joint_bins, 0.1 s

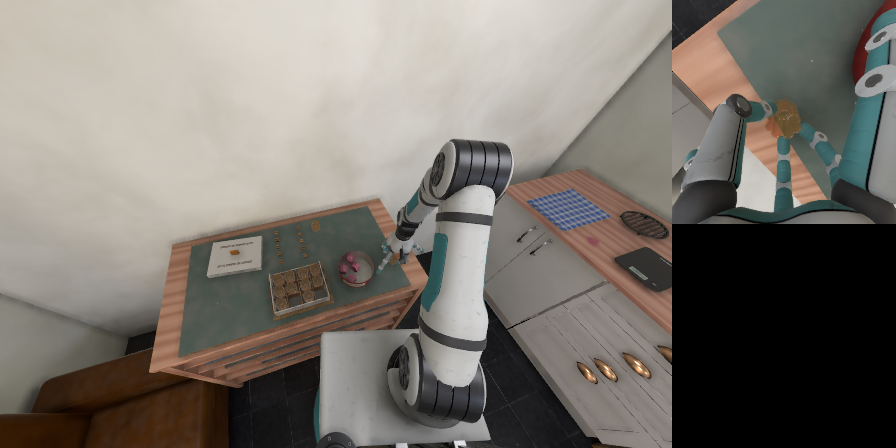R joints 11 41 113 0 25 -36, 525 -88 62, 0 0 -100, 91 42 0, 38, tips 0 -27 147, 112 -37 130, 16 22 147, -16 22 147, -113 -36 129. Torso joints 838. Base. Camera 20 184 899, 64 -2 -77, -3 -100 0

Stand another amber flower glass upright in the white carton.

128 128 128 128 128 128 35 128 133 125 125 129 130 125 125 126 130 125 126 130 129 130 128 128 128 128
